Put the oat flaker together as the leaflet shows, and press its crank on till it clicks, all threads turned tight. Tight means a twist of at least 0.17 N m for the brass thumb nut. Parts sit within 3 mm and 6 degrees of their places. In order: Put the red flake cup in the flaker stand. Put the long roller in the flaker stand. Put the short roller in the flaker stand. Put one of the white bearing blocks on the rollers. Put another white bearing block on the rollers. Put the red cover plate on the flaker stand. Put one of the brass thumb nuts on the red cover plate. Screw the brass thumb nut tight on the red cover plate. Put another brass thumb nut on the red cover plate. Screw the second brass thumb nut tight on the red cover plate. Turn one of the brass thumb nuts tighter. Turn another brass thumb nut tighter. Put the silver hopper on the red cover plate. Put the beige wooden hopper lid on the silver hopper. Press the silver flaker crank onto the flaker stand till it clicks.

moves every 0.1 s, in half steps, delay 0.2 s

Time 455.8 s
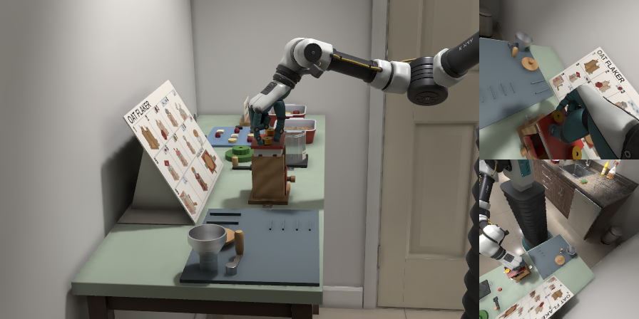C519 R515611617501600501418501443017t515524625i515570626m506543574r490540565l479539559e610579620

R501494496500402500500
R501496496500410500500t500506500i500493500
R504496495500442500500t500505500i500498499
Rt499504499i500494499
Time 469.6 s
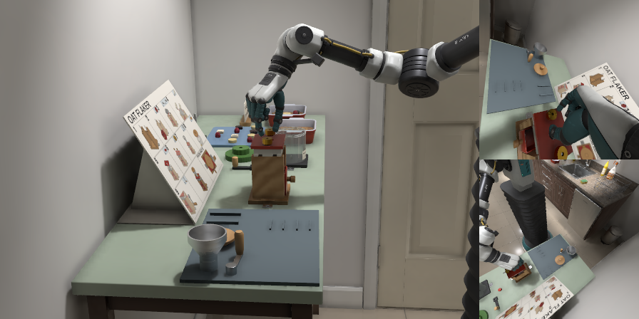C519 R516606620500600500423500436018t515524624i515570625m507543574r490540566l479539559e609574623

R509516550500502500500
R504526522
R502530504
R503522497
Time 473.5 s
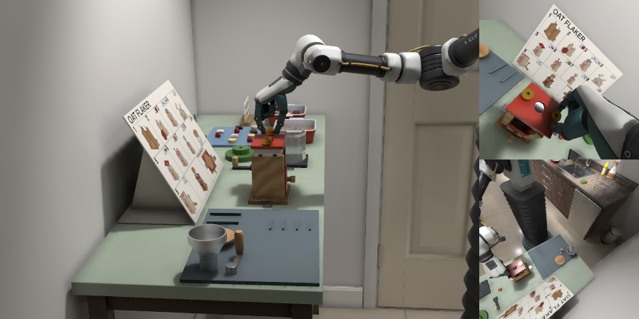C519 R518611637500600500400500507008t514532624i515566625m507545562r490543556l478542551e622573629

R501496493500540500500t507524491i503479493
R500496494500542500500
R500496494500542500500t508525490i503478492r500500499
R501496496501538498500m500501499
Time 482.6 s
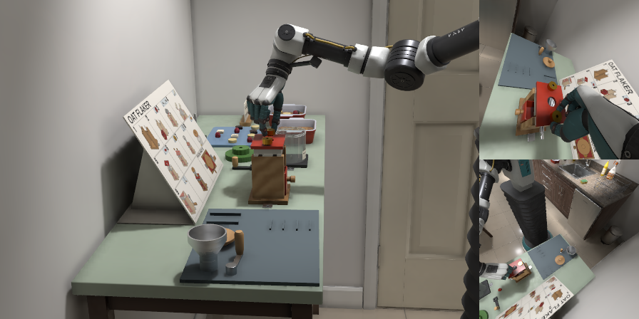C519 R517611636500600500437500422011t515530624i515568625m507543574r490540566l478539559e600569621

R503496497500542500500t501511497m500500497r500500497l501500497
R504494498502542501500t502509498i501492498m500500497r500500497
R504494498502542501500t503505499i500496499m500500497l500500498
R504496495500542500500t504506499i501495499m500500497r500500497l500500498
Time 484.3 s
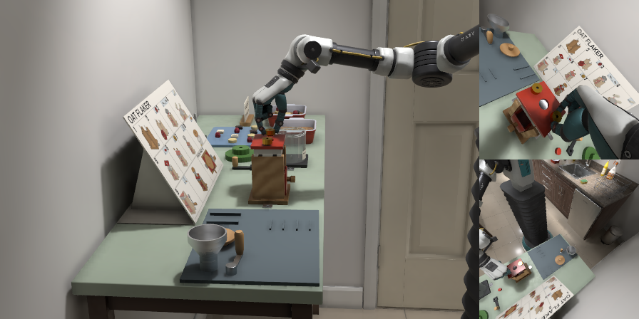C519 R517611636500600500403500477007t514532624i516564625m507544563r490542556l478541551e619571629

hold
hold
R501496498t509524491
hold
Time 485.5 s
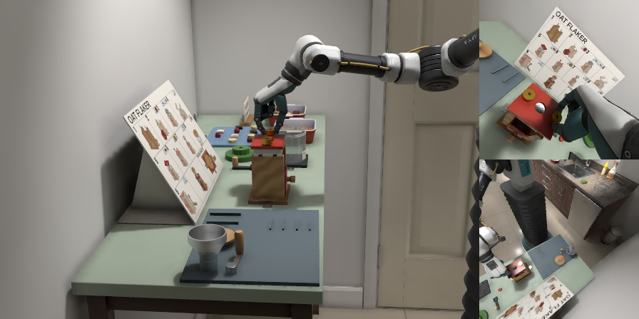C519 R517611636500600500400500506007t511532623i518563625m507545563r490543556l478541551e621574628

hold
R501496498501514498500t514524491
R501496498501526498500
R500496497500532500500
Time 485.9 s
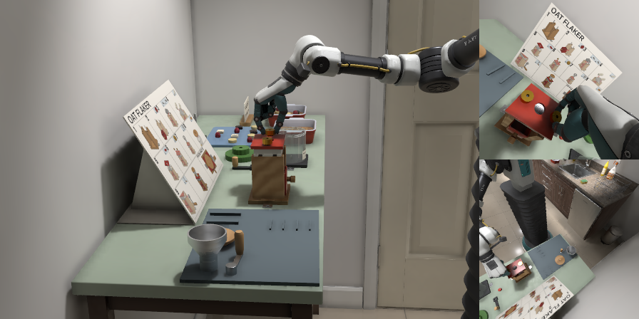C519 R517611636500600500400500509007t511532623i518563625m507545563r489543556l478541551e621575628

R500496497500530500500t515524491
R501496498500520500500
R501496498
hold
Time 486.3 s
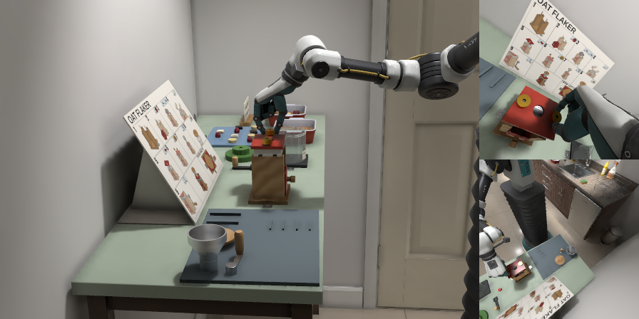C519 R517611636500600500404500527008t511532624i518563625m507545563r489543556l478541551e620578625

hold
R501496498500514500500
R500496497500526500500
R499496492500532500500
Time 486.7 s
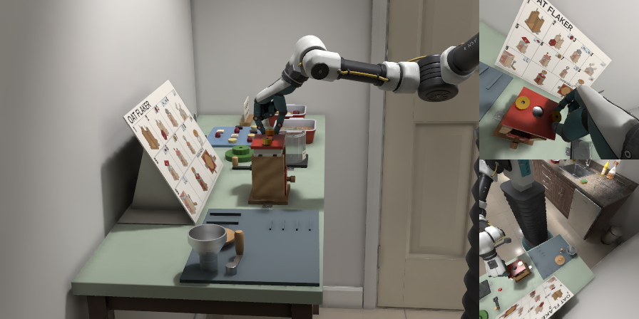C519 R517611637500600500405500532008t514532624i517563625m507545563r489543556l478541551e620579624

R498496487500530500500i501482493
R496496489500520500500
hold
hold
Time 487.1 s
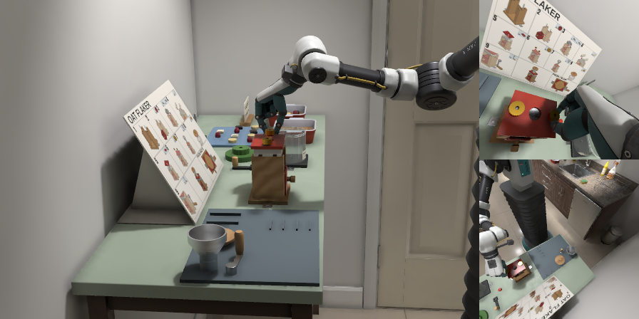C519 R518611637501600500413500549006t514533624i515562624m507545563r489543556l478541551e617584620

Rt510518494i502487496
Rt504506499i501495499
Rt500499500i500501500
Rt501497500i500503500
Rt502495500i500505500
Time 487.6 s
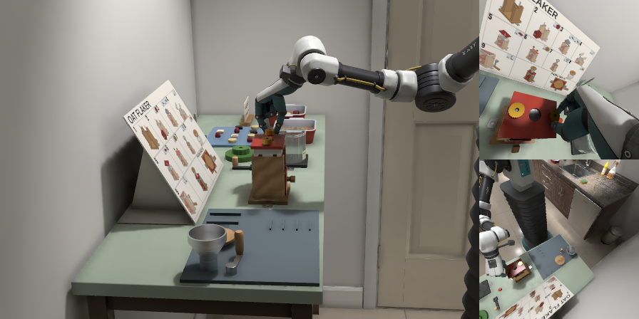C519 R518611637501600501413500550007t513532624i515562625m507545563r489543556l478541551e617584620

Rt504493500i500507500m500498503r500498504l500499502
Rt503494500i500505501m499500506r500499504l501498505
Rt501497500i500502500m499500506r500498507l500499504
Rm500500506
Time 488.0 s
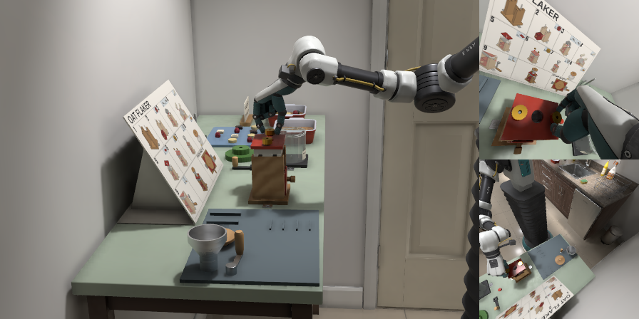C519 R517611636501600500413500550017t515525624i515569625m507544565r490541558l478541552e616584619

Ri500499500m500500502r500501503l500500502
Rm500500502r500500502
Rm500500502r500500502l501500502
hold
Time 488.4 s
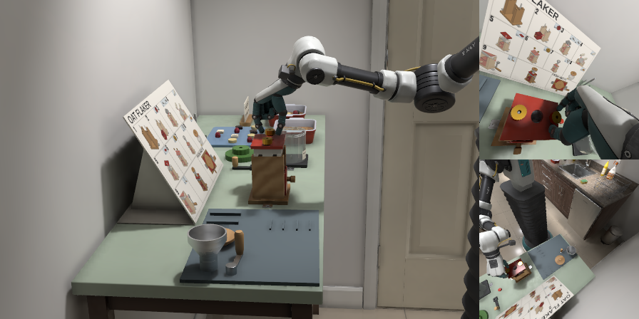C519 R517611636501600500413500550019t515523624i515570625m506544572r490541565l478540557e616584619

Rm500500502r500500501l501500502
R503490497500496500500
R503478497500488500500
R501468496500480500500l500499501
R501468493500474500500
R499476489500468500500
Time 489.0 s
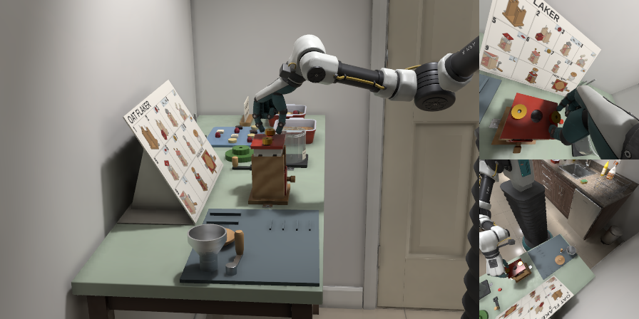C519 R517610636501600500412501547019t515523624i515570625m506544574r490541566l479540559e617583621

R499486483500464500500
R497492479499462502500
R498494477499462502500
R498494477500460500500
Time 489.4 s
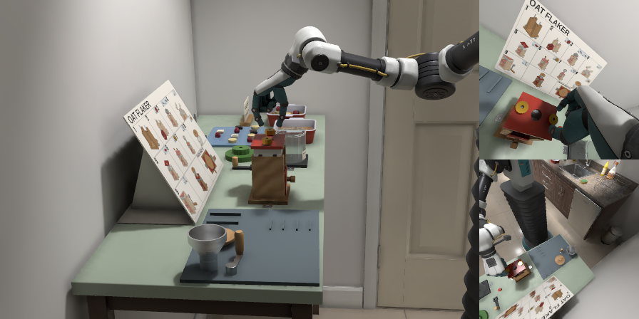C519 R517606635501600500404501528019t515523624i515570625m506544574r490540566l478539560e619577625

R498494477500460500500
R498494477500462500500
R498496477500462500500
R498496477500462500500
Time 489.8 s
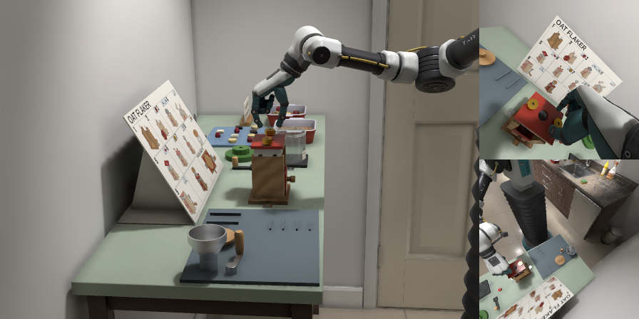C519 R516605630500600500400500498019t515523624i515570625m506544574r490540566l478539560e619574628

R498496477499460502500
R498494477499460502500
R498494477500462500500
R498494477500462500500
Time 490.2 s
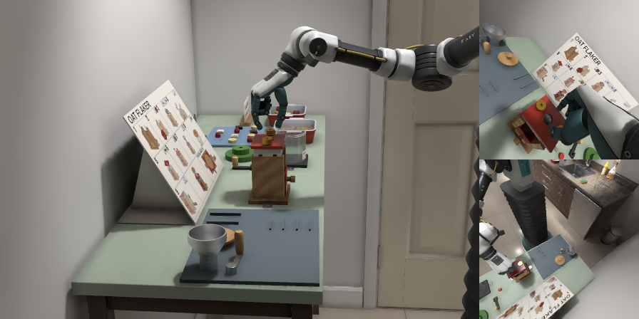C519 R516605627500600500403500475019t515523624i515570625m506544574r490540566l478539560e617573628

R498496477500462500500
R500496479500460500500
R498496477500460500500
R500494479500462500500
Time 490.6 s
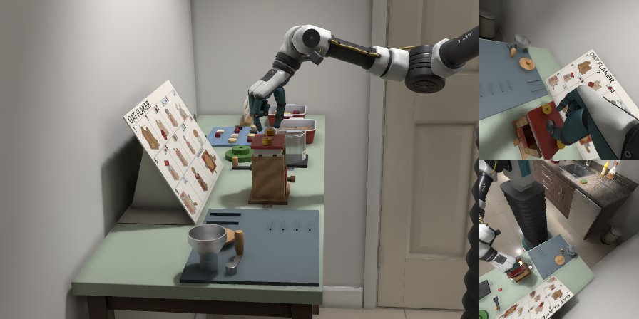C519 R515605622500600500415500448019t515523624i515570625m506544574r490540566l478539560e611574624

R498494477500462500500
R500502482500466500500
R500516484500474500500
R501528490500484500500
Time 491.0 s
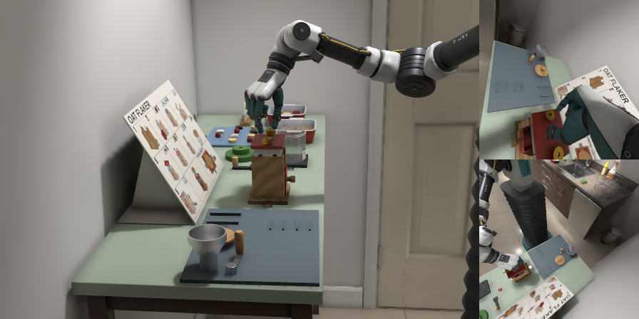C519 R515604619500600500429500430019t515523624i515570625m506544574r490540566l478539560e606574621

R502532494
R503524497
hold
hold
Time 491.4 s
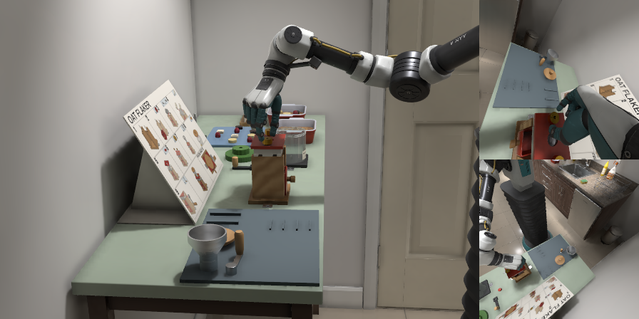C519 R514610617500600500439500421019t515523624i515570625m506544574r490540566l478539560e602577617

hold
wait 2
Rt500504500i500496500
hold
Rt500504500i500495500
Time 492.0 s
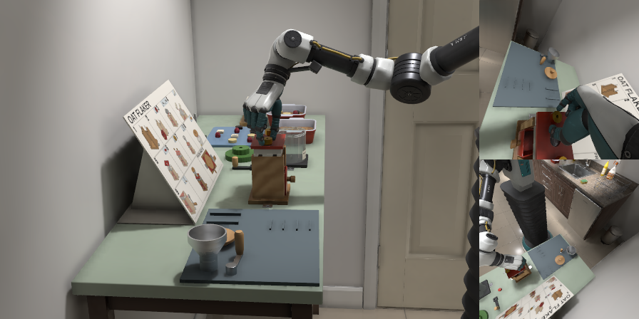C519 R514611617500600500439500421019t515523624i515570625m506544574r490540566l478539560e602577617

Rt500504500i500495500
Ri500495500
Rt500503500i499500500
Rt499500500i500498499
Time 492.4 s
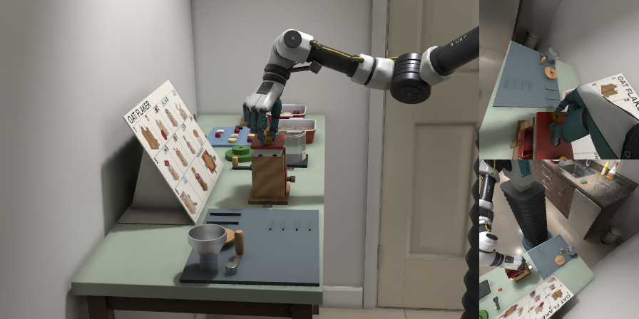C519 R514611617500600500439500421011t515528624i515565626m506544574r490540566l478539560e602577617

R503498500t500504499i501493498l501500499
Rt501508498i502489497m500500497r500500497l501500497
Rt501510497i502487496
Rm500500497r500500497l501500497
Rm500500497r500500497l501501497
Rm500500497
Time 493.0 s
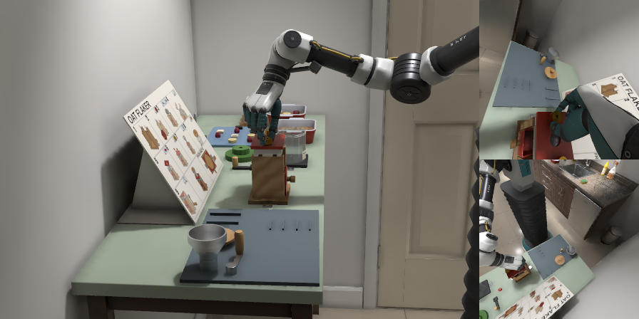C519 R514611617500600500439500421009t516530624i515564625m506544571r490540563l479539557e602577617

Ri502488497m500500497r500500497l500500498
R504496498500510500500m500500497r500501497l500500498
R504496498500524500500
R504496498500536500500m500500497r500501498l500501498
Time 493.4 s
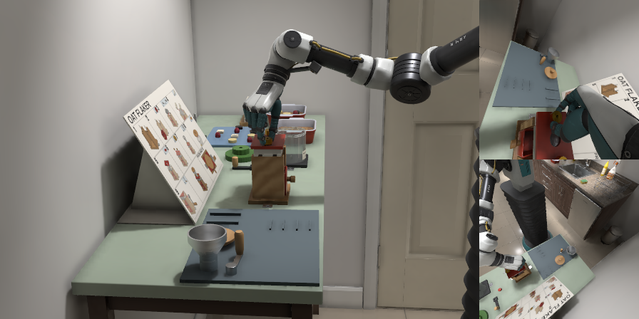C519 R514611617500600500438500421009t516530624i516564625m507544568r490540560l479539554e602577617

R504496498500542500500
R503496500500542500500m500500497r500501498
R503496500500542500500
R501496498502544501500t505509498m500501499r500501499l500501499
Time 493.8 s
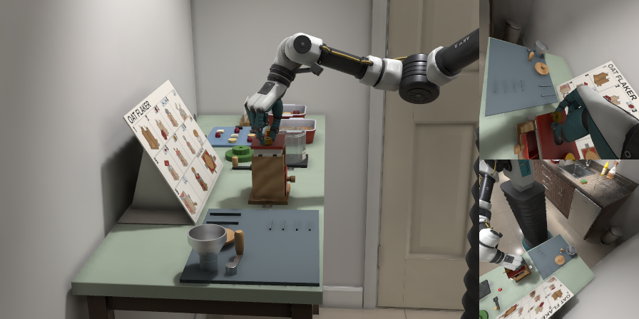C519 R515611617500600500422500438009t513530623i516564625m507544564r490541557l478540552e608578620

R501496498503544500500
R503496500500536500500
R503496500500520500500
Rt508510498r499501499
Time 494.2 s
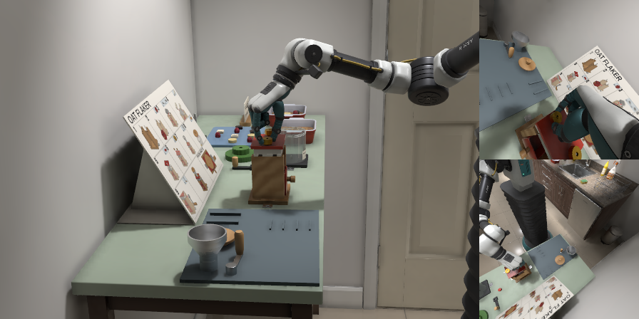C519 R514611616500600500407500464009t512530624i517563626m507545563r490542556l478541551e614581621

hold
hold
R502496501500516500500t509516495i501482494r500500501
R502496501500532500500t510522492i503477491
R504498498500542500500i503476491
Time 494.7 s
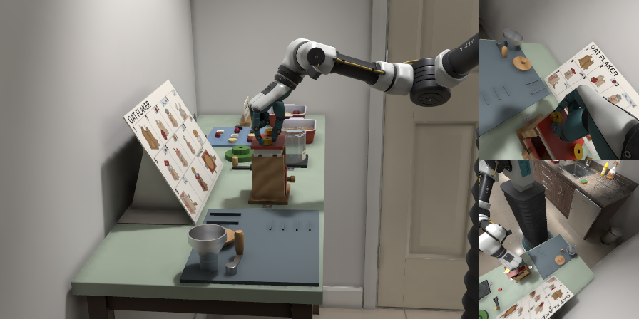C519 R514611617500600500406500467009t512530624i517564626m507545563r490543556l478541551e615581621

R504496493500542500500t508522492r500500499
R505496491500542500500i502476490
R502496491500540500500
R502496491500528500500
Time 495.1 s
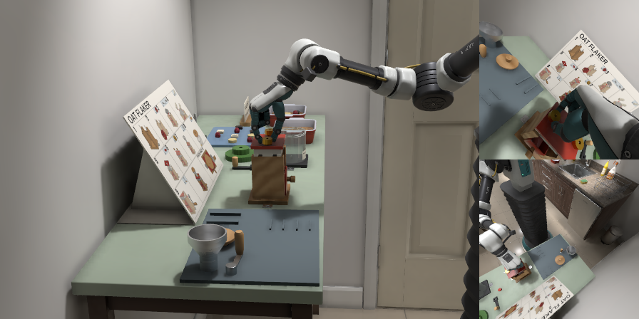C519 R514611618500600500400500493007t513532623i515562625m507545563r490543556l478541551e616585618

hold
Rt513522492i504477491
hold
hold
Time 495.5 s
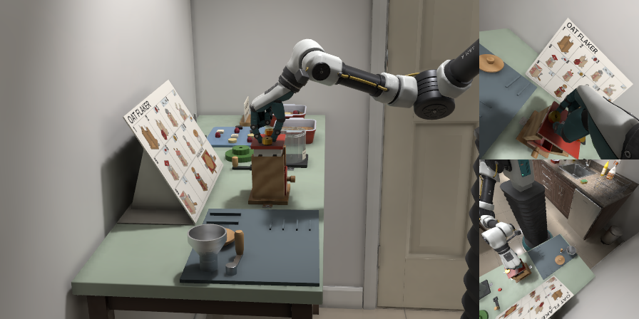C519 R514611618500600500400500508007t510532623i515562625m507545563r490543556l478541551e615587616

Rt508511497i502488496
Rt499500500i500499500
Rt500498500i500502500
Rt501496500i500504500
Rt504495500i500505499m500500502r500499502l500499501
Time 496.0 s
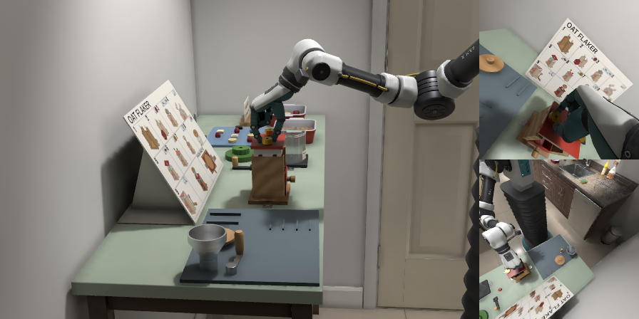C519 R514611617500600500400500508009t508530623i515564626m507545563r490543556l478541551e615587616

Rt505495501i500504500m500498506r500497503l501498505
Rm500498507r500498506l500499504
Rm500499507r500499504l500499503
R501496498m500500505l500500503
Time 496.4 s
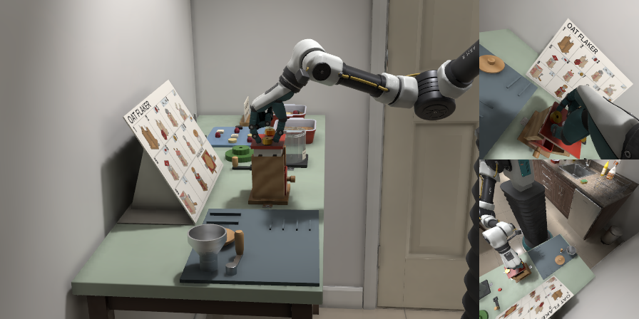C519 R515611617500600500400500509017t513525624i515569625m507543568r490540560l478540554e615587615

Rt501500500m500500502r500500502
R501496498500480500500m499500502r500500502l501501503
R501498496500442500500r500500502l501500502
R501496498500414500500r500500502
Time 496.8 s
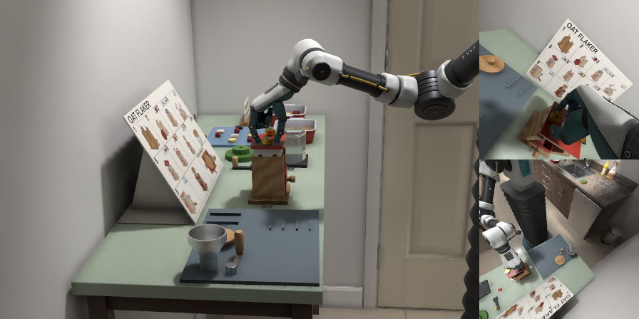C519 R515611617500600500400500508018t514524624i515570625m507543572r490540563l478540557e615587616

R501494498500404500500r500500502
R501496498500402500500t501503500i500497500r500500502l500499501
R500496497500400500500t501504500i500495500
R500496497499398502500t500504500
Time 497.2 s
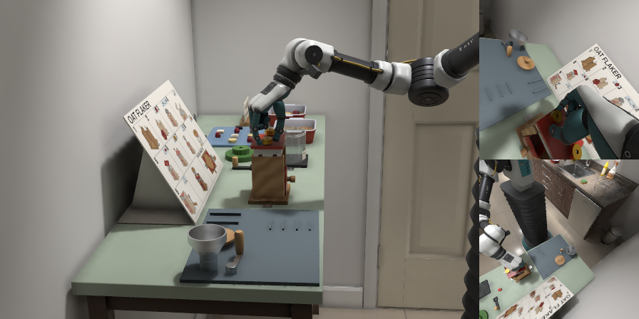C519 R515611617501600501411501454017t515524624i515570625m506543574r490540565l479539559e613580621

R500494494499418502500t500503500
R502496494499456502500t500503501i499500500
Rt500499500i500499500
Rt500504499i500495499r500500499l501501499
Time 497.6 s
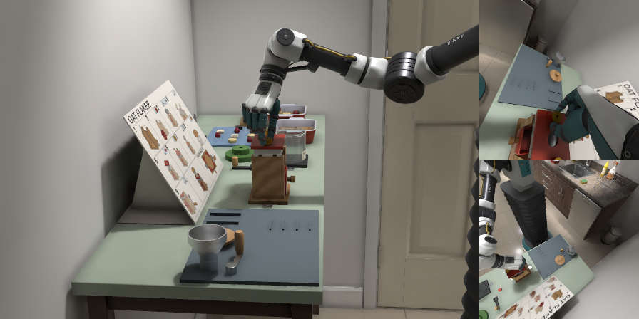C519 R514611617500600500454500411012t515528625i515566626m506543574r490540566l478539560e597575614

R504494498500508500500t501508497i501490497m500500498r500500497l501501498
R501496498501524498500t501509498i501489497m501500497l501500497
R501496498501536498500m500500497r500500497l501500497
R504494498502542501500t501509498m500500497r500500497
